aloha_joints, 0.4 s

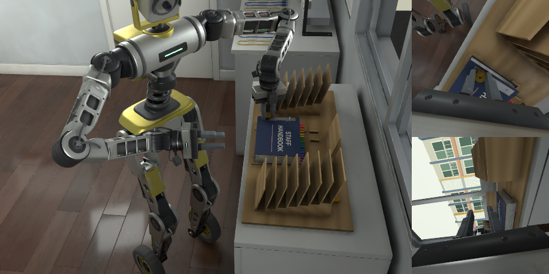R joints 66 55 -117 134 -64 -48 23, 373 -44 1020, 70 71 -1, 6 -7 -100, 30. L joints 75 67 -88 130 -102 85 -144, 324 238 949, 0 0 -100, 48 88 0, 22. Torso joints 468. Base. Camera 1175 -778 1894, -60 51 -62, 67 74 -5
[1.307, 1.161, -1.533, 2.275, -1.782, 1.485, -2.517, 0.20, 1.160, 0.965, -2.047, 2.330, -1.114, -0.846, 0.405, 0.27, 0.468, 0.000, 0.000, 0.000]

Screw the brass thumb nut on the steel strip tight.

[1.313, 1.153, -1.536, 2.272, -1.779, 1.488, -2.897, 0.34, 1.160, 0.965, -2.047, 2.330, -1.115, -0.846, 0.405, 0.27, 0.468, 0.000, 0.000, 0.000]
